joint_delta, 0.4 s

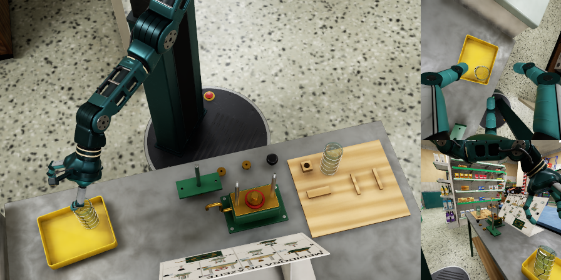R joints 99 47 39 17 -43 117, -51 -642 250, -38 -25 -89, -58 81 2, 93, tips 0 -55 152, 48 28 152, -47 27 152. Torso joints 841. Base. Camera 599 -1050 1668, -23 42 -88, 90 42 -4

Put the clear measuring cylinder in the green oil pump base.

R487358846540324481501t500500500i501500500m500500500 B500500500
